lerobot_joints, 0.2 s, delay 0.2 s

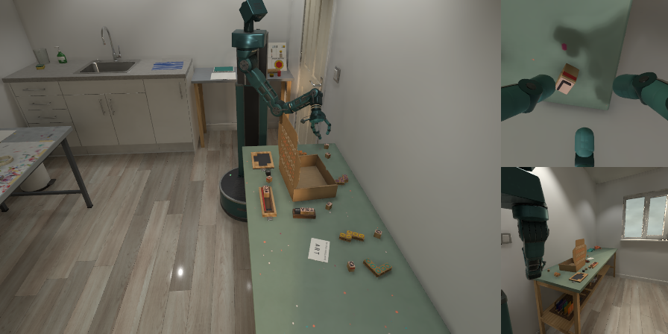R joints -74 34 93 -40 -102 -102, 292 487 81, 8 32 -95, -97 26 0, 56, tips 0 -37 152, 31 18 153, -32 18 153. Torso joints 605. Base. Camera 1967 307 929, -82 -13 -55, -15 99 -1
{"j1.pos": -73.8, "j2.pos": 33.5, "j3.pos": 92.5, "j4.pos": -40.5, "j5.pos": -102.4, "j6.pos": -101.8, "grip.pos": 38, "thumb_x.pos": 0.0, "thumb_y.pos": -36.6, "thumb_z.pos": 152.1, "index_x.pos": 31.2, "index_y.pos": 18.0, "index_z.pos": 152.8, "middle_x.pos": -31.7, "middle_y.pos": 18.3, "middle_z.pos": 152.8, "t1.pos": 604.6, "forward.pos": 0.0, "left.pos": 0.0, "turn_left.pos": 0.0}

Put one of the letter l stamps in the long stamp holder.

{"j1.pos": -75.2, "j2.pos": 40.0, "j3.pos": 79.0, "j4.pos": -48.4, "j5.pos": -97.5, "j6.pos": -110.9, "grip.pos": 38, "thumb_x.pos": 0.0, "thumb_y.pos": -36.6, "thumb_z.pos": 152.1, "index_x.pos": 31.1, "index_y.pos": 18.5, "index_z.pos": 152.7, "middle_x.pos": -31.8, "middle_y.pos": 18.3, "middle_z.pos": 152.7, "t1.pos": 604.6, "forward.pos": 0.2, "left.pos": 0.0, "turn_left.pos": 0.0}
